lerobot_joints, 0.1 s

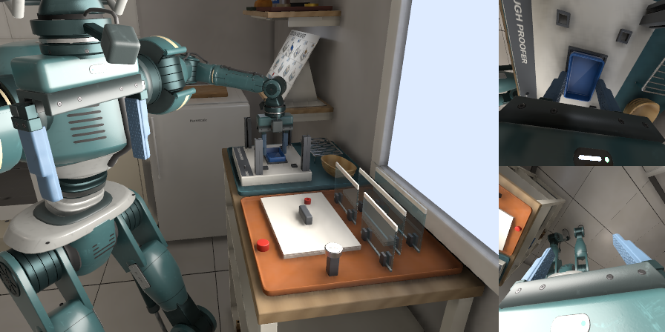R joints 140 52 -110 114 -55 97 -121, 356 -217 342, 0 0 -100, 0 -100 0, 110. L joints 101 123 -110 114 80 -82 -60, 193 559 63, 0 0 -100, 79 62 0, 55. Torso joints 395. Base. Camera 683 -456 501, -46 79 -40, 87 49 -2
{"right_j1.pos": 139.6, "right_j2.pos": 52.2, "right_j3.pos": -110.0, "right_j4.pos": 114.2, "right_j5.pos": -55.2, "right_j6.pos": 97.0, "right_j7.pos": -121.2, "right_grip.pos": 100, "left_j1.pos": 100.6, "left_j2.pos": 123.1, "left_j3.pos": -110.1, "left_j4.pos": 113.6, "left_j5.pos": 80.1, "left_j6.pos": -81.9, "left_j7.pos": -59.7, "left_grip.pos": 50, "t1.pos": 395.0, "forward.pos": 0.0, "left.pos": 0.0, "turn_left.pos": 0.0}

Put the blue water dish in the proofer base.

{"right_j1.pos": 139.6, "right_j2.pos": 52.1, "right_j3.pos": -110.0, "right_j4.pos": 114.2, "right_j5.pos": -55.2, "right_j6.pos": 97.0, "right_j7.pos": -121.1, "right_grip.pos": 100, "left_j1.pos": 100.6, "left_j2.pos": 123.1, "left_j3.pos": -110.1, "left_j4.pos": 113.4, "left_j5.pos": 80.2, "left_j6.pos": -81.9, "left_j7.pos": -59.9, "left_grip.pos": 62, "t1.pos": 395.0, "forward.pos": 0.0, "left.pos": 0.0, "turn_left.pos": 0.0}
